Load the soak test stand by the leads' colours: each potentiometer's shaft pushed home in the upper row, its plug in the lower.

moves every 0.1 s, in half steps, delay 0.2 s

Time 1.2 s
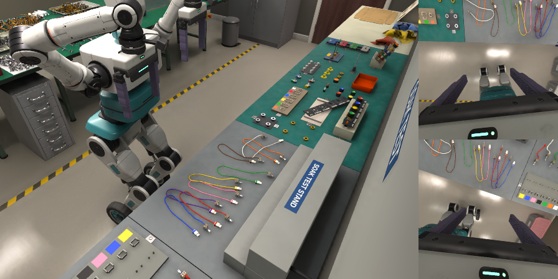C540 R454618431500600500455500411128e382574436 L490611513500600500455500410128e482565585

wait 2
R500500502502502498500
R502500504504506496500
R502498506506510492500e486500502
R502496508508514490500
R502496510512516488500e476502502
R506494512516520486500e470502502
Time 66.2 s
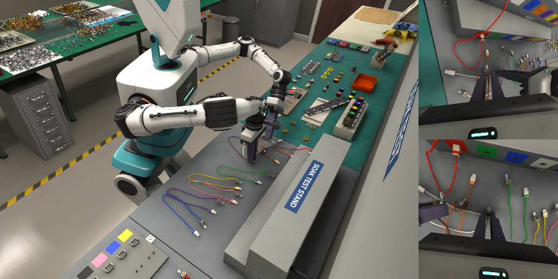C540 R551703458505600497443500418011e512604402 L569689475481581444452443434014e550630580

R496478502
R492454506 L498498502
R480434514502494496500 L490482510502494498500
R468422524506486492500e470450486 L480464520506486496500
R462416528508480490500 L468448530510480494500
R458414528508476490500 L462438536512476494500
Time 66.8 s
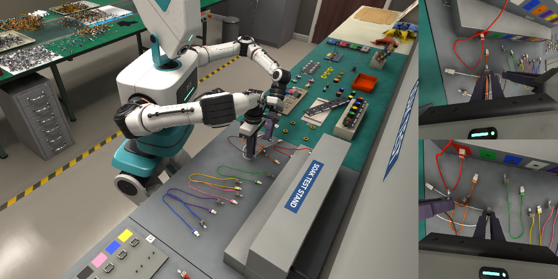C540 R547692460508600498446503416011e507595399 L567687476484582445453444432014e548627584

R458414524510476490500 L460432538514474494500
R462414514512476490500 L462428530514474494500e478450518
R480426478512476490500 L480430498514474494500
R498444444512476490500 L500440464514474496500
R510466430510478494500e444526420 L516460444514478498500
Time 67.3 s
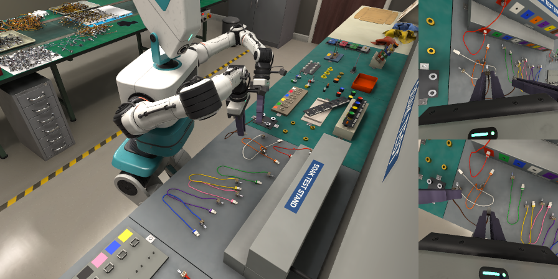C540 R537668465518598511467516407011e494588388 L558668485503588452468456416014e543614589

R512480438508482496500e454526440 L520476446512482498500
R510490466 L514488468504488498500
R504498490500498498500 L504496490500496498500
hold
hold
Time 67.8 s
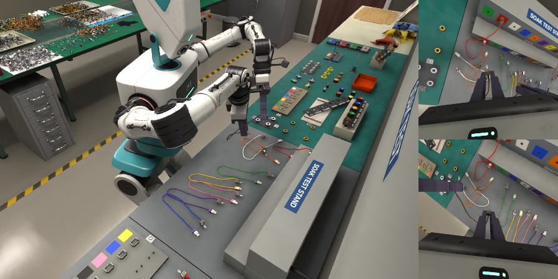C540 R539660451521595521483525405011e484593374 L561660473512592463482465408014e549605574

hold
R500500500 B500500497
B500500487
B500500472
R500500498 L500500496 B500500457
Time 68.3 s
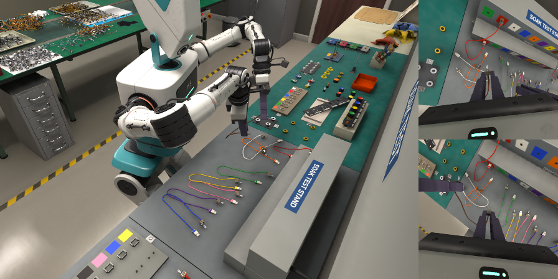C540 R538660451521596520482524405011e482593373 L560660473511592462481465408014e550605572

B500500445
R498500498 B500500436
B500500432
B500500431
B500500435
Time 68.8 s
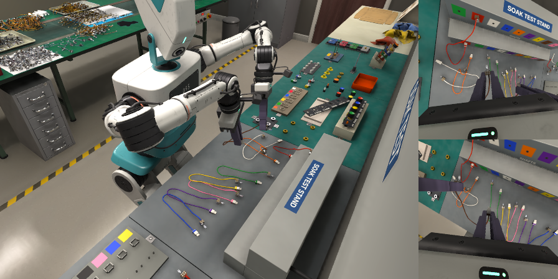C540 R529660434525595516464524410011e456593369 L555660451504592461463465414014e566605548

B500500442
B500500452
B500500464
B500500479
R502500502
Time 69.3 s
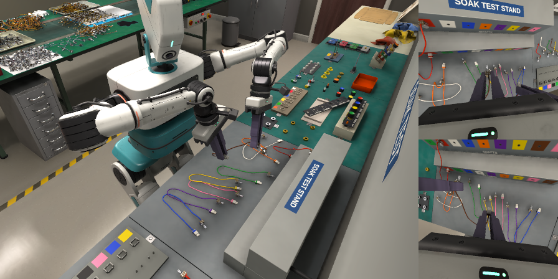C540 R514660418528595510445525420011e431593371 L544660429495592461445465424014e575605524

L502500502
hold
hold
hold
R496502474 L498504478
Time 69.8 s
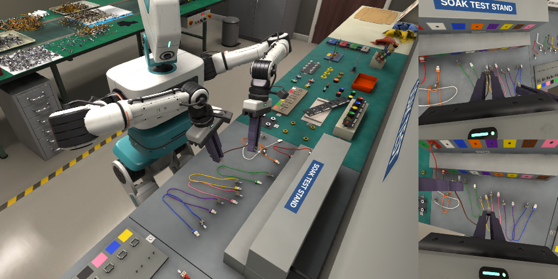C540 R513660417528596509443524422011e430593371 L543660427494592461443465425014e576605523

R492504446 L498506452
R486508420 L496510428
R484508406 L496512414
R482508398e450530484 L494514406500498498500
R482508394e456524490 L492516404
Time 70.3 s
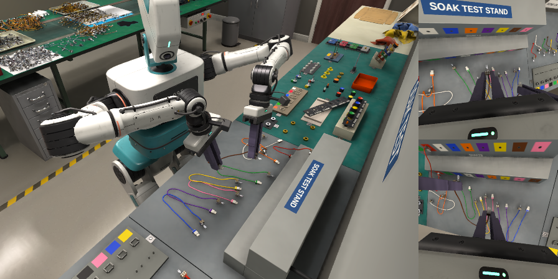C540 R511661404528595510443525422011e421599367 L542662415494592462443465425014e574605508

R482508392 L484522404
R484508394 L480528406e464510416
R484506400 L478534408498498498500e458510418
R484506410 L480534412
R488506430 L496534420
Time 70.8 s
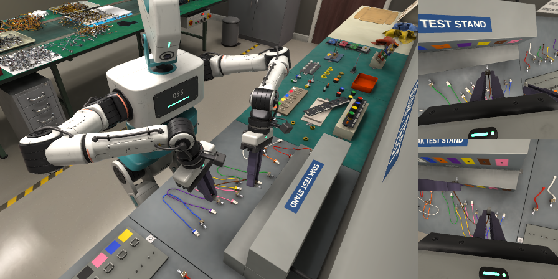C540 R506664374528595510443525422011e411606364 L538668389495593463444466424014e564607483

R494504452 L514528432
R498502476 L526518454
L530508474
R500498500 L520502488
L506500496
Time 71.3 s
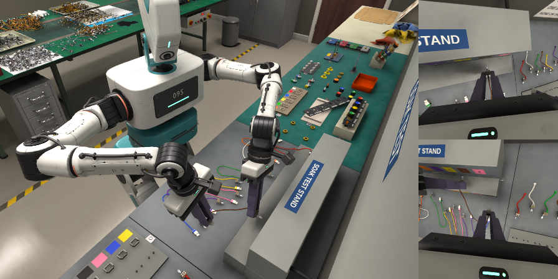C540 R503665360528595510443525422011e410609364 L539676371496592462444466424014e556614471

hold
hold
hold
hold
L504498498
L506498494
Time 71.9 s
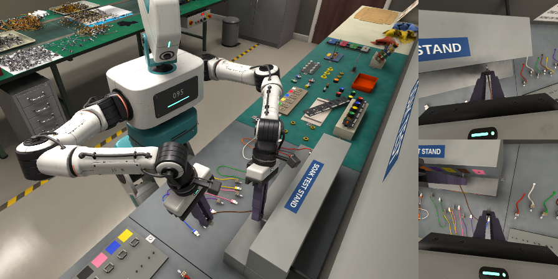C540 R503665360528595509443524422011e410609364 L541676370496592462444466424014e556615470

L506500494
L508500494
L510500492
L512500490
L516498490498498498500
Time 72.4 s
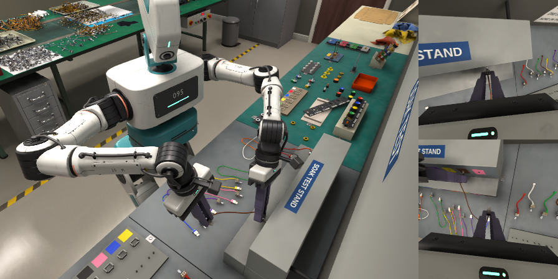C540 R503665360528595509443524422011e410609364 L543676369495592462444466424014e555616469

L524498486496498496500
L532496480494500492500
L542494476490498490500
L540492478
L538492478490496492500
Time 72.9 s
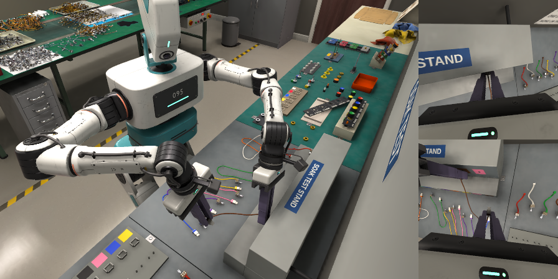C540 R503664361528595509443524422011e410609364 L545676367496592462443467425014e554617467

hold
hold
L518496490496494498500e502490506
L502500500500496502514e502490504
L498500502500498502500
hold
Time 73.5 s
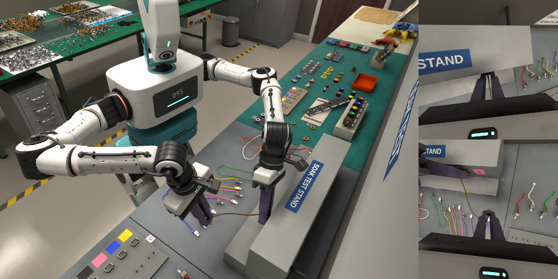C540 R503665360528595509443524422011e410609364 L545676367495592462444466425014e554616468

hold
hold
hold
L500496500
L496476504
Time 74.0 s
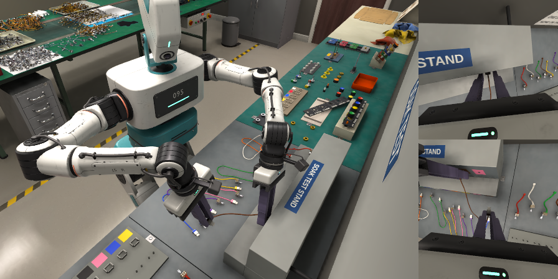C540 R503665360528595509443524422011e410609364 L545676367495592462444466424028e554616468

R502502500500500502500 L490454512
R512516502494500508500 L482446536504500498500
R524532506490498516500 L474452564510500496500
R534544506486498522500 L472466588514500492500e522452546
R538554506484500524500 L470480598516500490500e520454548
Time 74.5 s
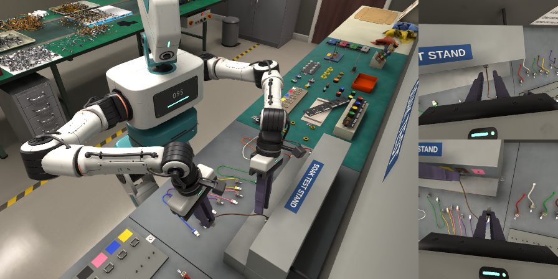C540 R506668361522597506442518420011e417608364 L541665375497593464444469423028e556608473

R534564506488500520500e580498512 L472488596516500492500e516462542
R526572504492498514500e562510508 L474490586516500492500e508468534
R516572502 L480492566512500494500e504476524
R508566498498500500500 L486494544510500496500
R504552498 L492498524
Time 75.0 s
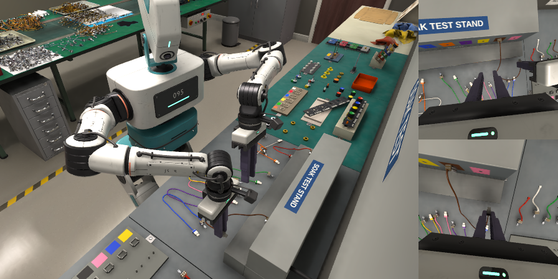C540 R514686362505600497441501419011e436609365 L534661399505597476442483420028e560598484

R504538498 L496500508
R502520498
hold
hold
hold
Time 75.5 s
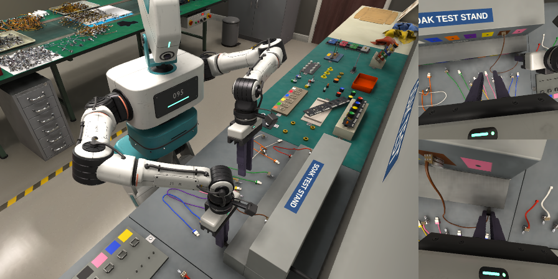C540 R515695362506600496441501419011e437613365 L533660402506597478442486420028e560597485

hold
R504498498
R508498496498502500500
R510498496
R508500494
R512498490
R518498484498500496500
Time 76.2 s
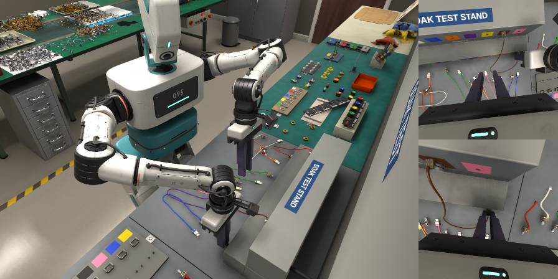C540 R516695361505600496441500420011e439613365 L533660402506597479442486420028e560597485

R528496476494500492500
R538494468490500488500
R532494472492500488500
R532494472
R534494472
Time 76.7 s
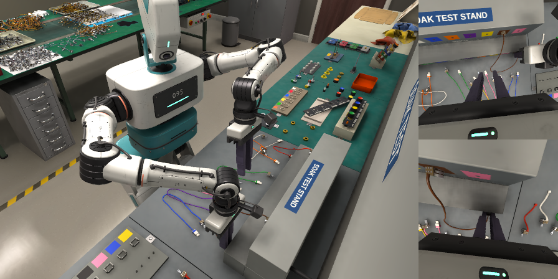C540 R518695360505600496441500419011e441615366 L533660402506597478442486420028e560597485

L506504498
hold
hold
R516498486494500492500e492488500
R500500498498502496513 L502504496
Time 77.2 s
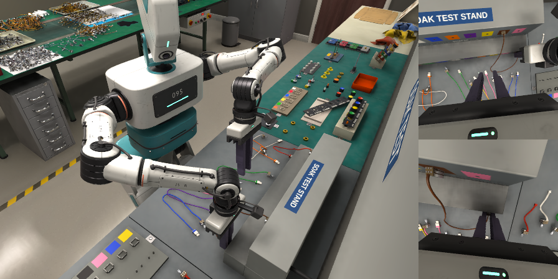C540 R518695360504600497441500419011e442615366 L533660402506597478442486420028e560597485

R496500502498502498500
R498500502498500498500
L500498500
R500498500 L502500502
R496480500 L508512518
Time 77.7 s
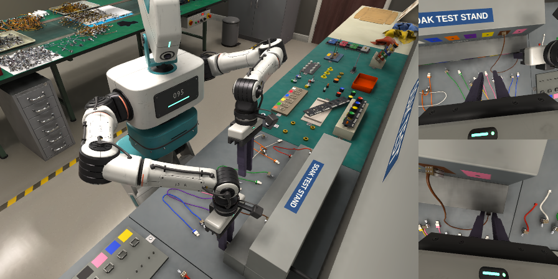C540 R518695360505600496441500419024e440613365 L534660402506597479442486420028e561597485

R494456506 L516524540498500502500
R496442522 L524536558
R500442540498498500500 L530544572498500502500
R508472562496494500500e510472512 L530548578498500502500e540522580
R514504582494490502500e526480516 L532548580498500502500e536522586
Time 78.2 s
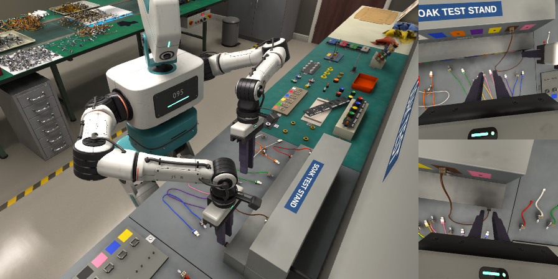C540 R516685363506600496441500419024e438608366 L537667412505597477442484420028e569601497

R518522590494488502500e536490516 L534550582498500502500e532528588
R520528590494488500500e542494518 L532550582498500502500e526534590
R518530590494490500500 L528546576498500502500e518534584
R518528586494490498500 L526540566498500502500e510530576
R516526580494490498500 L520532550500500502500
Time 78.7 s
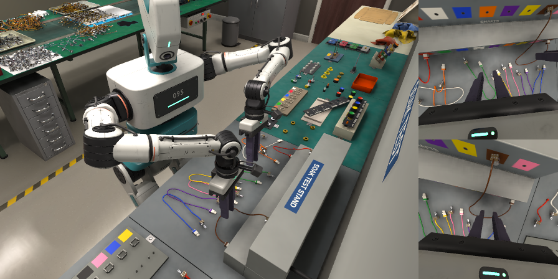C540 R521688386506599490449494414024e448604371 L546680434503596474442481421028e577609522

R514524572494490500500 L514522536
R512518554496492500500 L508510518
R508512538 L504504506500500500500
R504506520500498498500
hold
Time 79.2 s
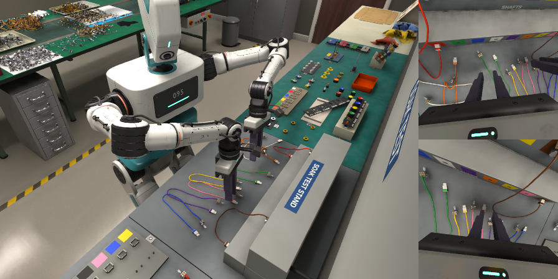C540 R525694405507599485456490411024e460605378 L551686444502596473442479421028e578614532

hold
hold
hold
R500516496510500496500
R500532494520502492500
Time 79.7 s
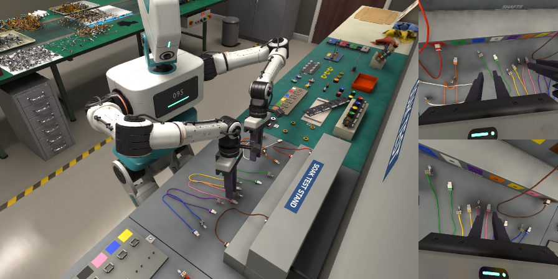C540 R525694407508598485457490410024e460605378 L551687444502596473442479421028e578614532

R500536494514502494500
R502530496504500498500
R504524500
R502518498
R500510498
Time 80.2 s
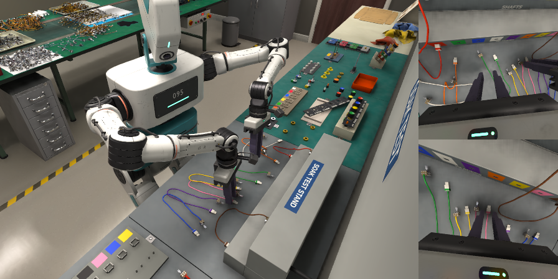C540 R526702406512599494456500410024e456612373 L551687444502596473442479421028e578614532

hold
hold
R500500500500500500476
hold
hold
hold
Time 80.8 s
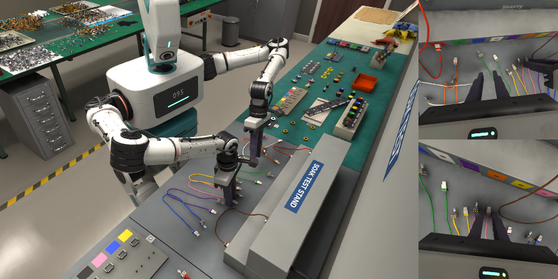C540 R526704406512599494456500410024e457612373 L551687444502596473442479421028e578614532

hold
hold
R500496500
R498476502e494482502
R494456504502500498500e484470500 L498500496500500500491
R488452502512504494500 L486502482502496498500
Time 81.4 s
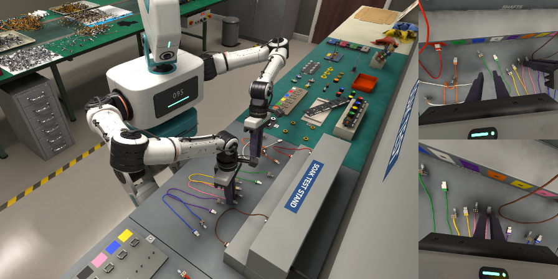C540 R526701406512599494456500410011e456611373 L551687444502596473442479421028e578614532

R482458494522508488500 L472508464506492496500
R478472478526508484500 L462512446510490494500
R476484468528510482500 L454514436510488492500
R476492464528510482500 L448516430510486492500e468478370
R474494462528510482500 L448516428510486492500
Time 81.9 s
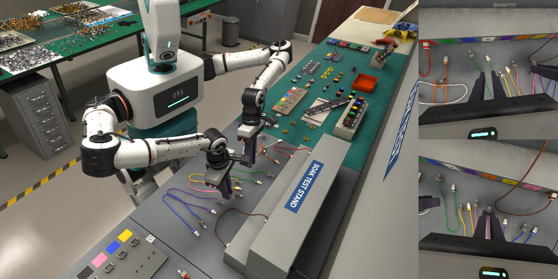C540 R521692402525596511451522416011e436612365 L543689433508598480448487416019e576610510

R476494462528510482500 L450514432510486492500
R476494464528510482500 L454514440510488494500
R478494464524508482500 L464510454508492496500
R480496468520508484500 L476506468504494498500
R490496482512506490500 L488504484
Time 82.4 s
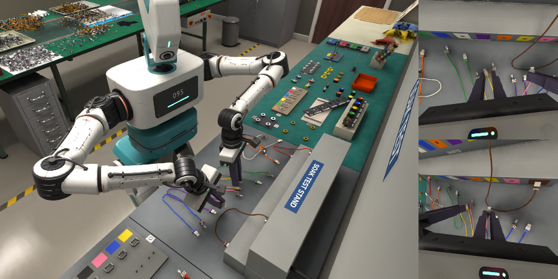C540 R514690392543584532451552430011e411623361 L530693416517598492458499409019e563609480

L498502494
hold
hold
hold
L500500500500500500504
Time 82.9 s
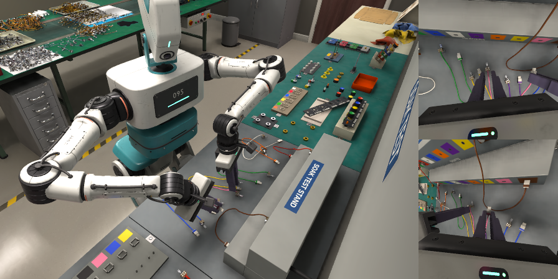C540 R512689389547581535452557434011e406626361 L528693414517598492459500409019e561610478

hold
L500502500500498498500
L502510498500486498500
L504520496500476500500
L506526496500480500500e494506490
L506526498500490500500
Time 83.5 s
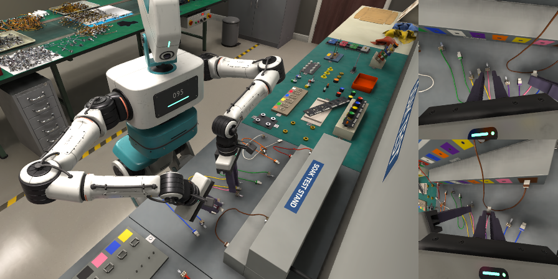C540 R512689389547581535452557434011e406626361 L529696413518598494468500405023e560611476

L504524498
L504522498
L504520500
L504514500
L502506500
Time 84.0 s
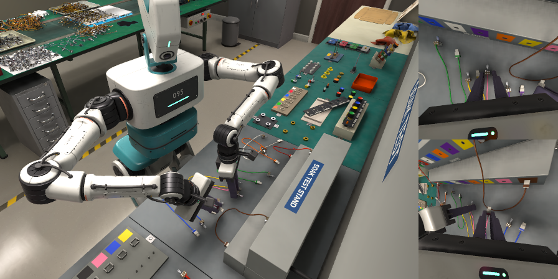C540 R512689389547581535452557434011e406626361 L530702413518598495473500404023e560614474

hold
L500500500500500500477
hold
hold
hold
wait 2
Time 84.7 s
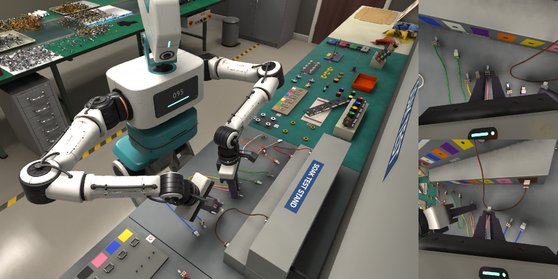C540 R512689389547581535452557434011e406626361 L530703413518598495473500404014e560614474

R496498502 L500496500
R486484506496498502500 L496478502
R474466512492494506500 L492456506498500500500
R462448520486492510500e490462506 L482436514494502500500
R454436526484492512500 L470424522490506502500
R448428524482490512500 L464418528486510506500e512452544
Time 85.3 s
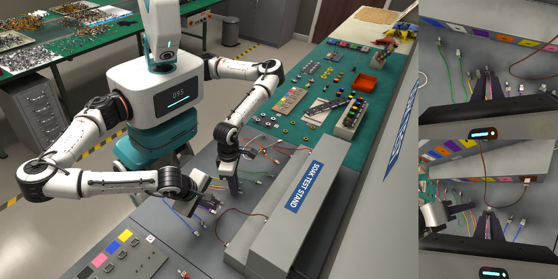C540 R508684391544584533452553430011e403621362 L529696414518598494472499404014e560609477

R452426516482490514500 L460416528484512508500
R476432486482490514500 L460416528482512508500
R504442454482490512500 L466416520482512508500
R522460442484490510500 L490426488482512508500
R526478448486492508500e542472502 L516438456482512508500
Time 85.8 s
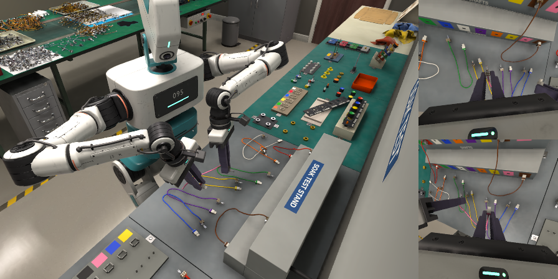C540 R498665392532593520454534418011e405611364 L519673421511596476463482409014e565598491

R516490468 L530458444484510508500
R506496490496500500500 L532476450486508506500
R500502498 L520490470492504504500
hold
L500500498
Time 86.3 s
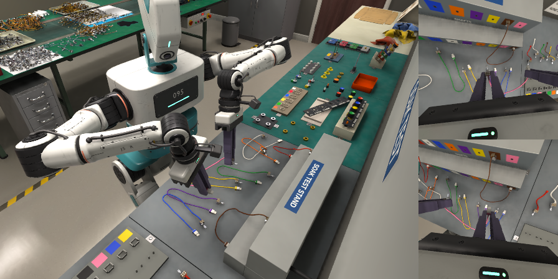C540 R502660383526595514456525414011e411607364 L523660411502592462457466416014e568601496

hold
hold
B500500495
B500500481
B500500464
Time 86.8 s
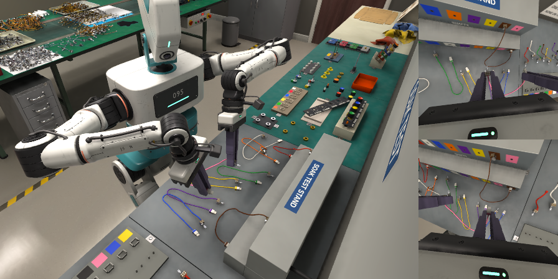C540 R502661383527595514456525414011e410607364 L524660410502592462457466416014e568601495

R498498498 B500500453
B500500455
R498500500 B500500467
B500500485
R504500502500500502500
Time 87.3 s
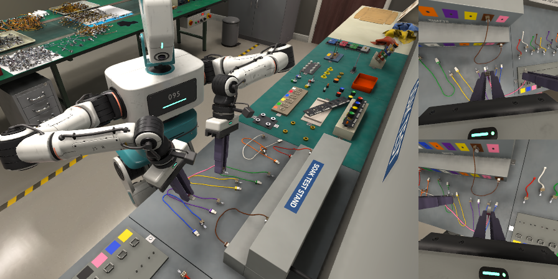C540 R486660377529595510444525421011e392607372 L511660400496592462445466423014e568601478

R504500502
hold
hold
hold
hold
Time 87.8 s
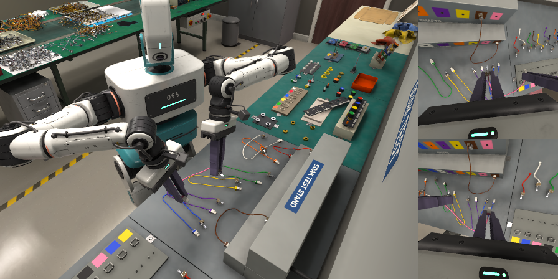C540 R485660377528596509443524422011e392607372 L510660400496592462445466424014e568601477

hold
R508504478 L508508480
R516508454 L516516458
R522512432 L524522438
R528512418 L530526426
R528512416 L534530420
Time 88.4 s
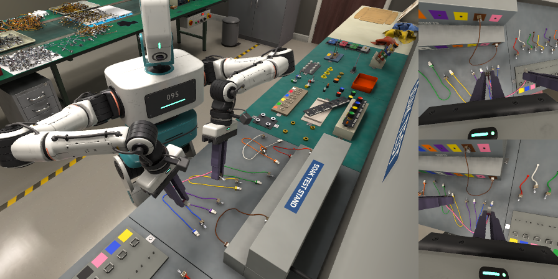C540 R487662370528596510443525422011e396608371 L513663393495593462444466424014e566604473

R526512424e540502494 L536532416e478524460
R520508440 L536532414e472524458
R514504458 L536530416
R508502478 L540528426
L544522440
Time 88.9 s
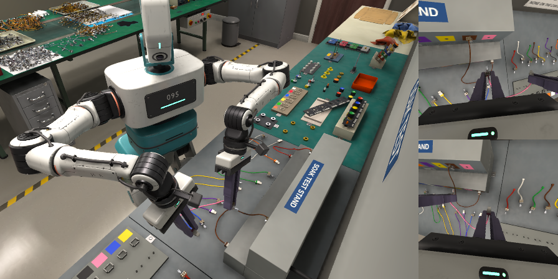C540 R494665350528596510443525422011e406610369 L522671371495593463444467424014e559612461

L538512458
R500500500 L530506474
L518502488
hold
L500498498
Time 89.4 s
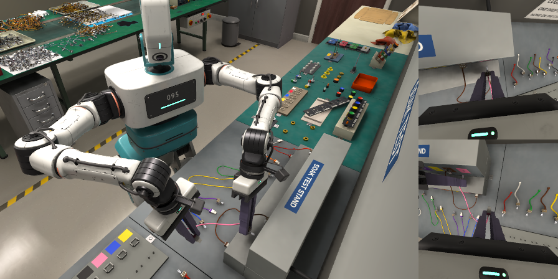C540 R494665348528596509443524422011e406610369 L532676358495592462445466424014e555617456

hold
L500500500
hold
hold
L504500498
L508500494
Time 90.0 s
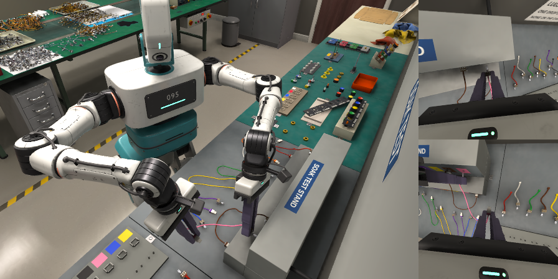C540 R494665348528596509443524422011e406610369 L532676358496592462444466424014e555617456

L508500494
L508500494
L508500492
L512500492
L516498490498500498500
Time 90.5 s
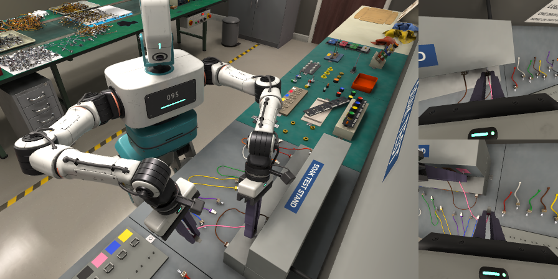C540 R494665348528596509443524422011e406610369 L534676356495592462444466424014e554618455

L522498486496500496500
L530496482494498492500
L540494476492498490500e496492500
L536494480492498492500
L536492480
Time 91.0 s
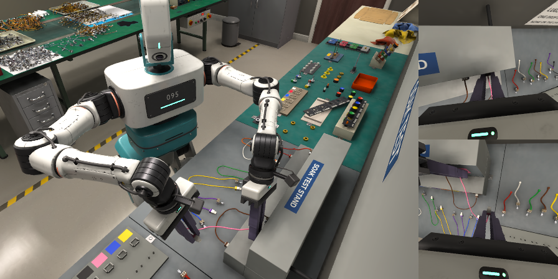C540 R494664349528596509443524422011e406610369 L537676354497592462443467425014e552618454

hold
hold
L518496490496496496500
L502498498498496502514
L498500500500498504500
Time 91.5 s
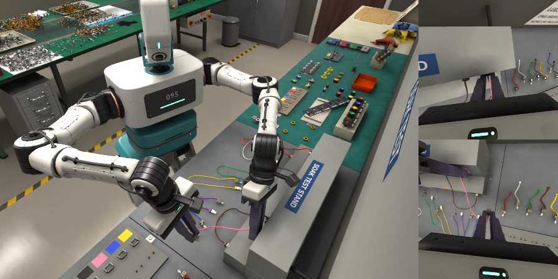C540 R494664348528596509443524422011e406610369 L537676354496592462443467425014e552618454

hold
hold
L500496500
L496476504
R502502502 L494456512
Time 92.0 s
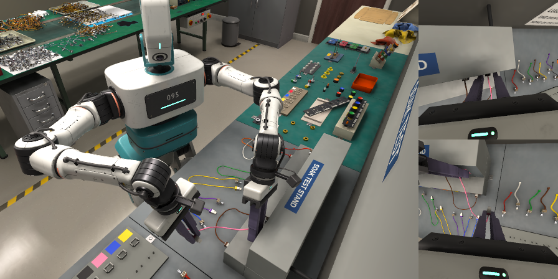C540 R495665348528596509443524422011e406610369 L537675354495592462444466424028e553618454

R512514512496500504500 L496450540502500498500
R526530526492500508500 L500454568504500496500
R540544538486500512500 L508468590508500496500e548464558
R548554542484500516500 L512484602510500496500e550468564
R550558546484500516500 L514492608512500494500
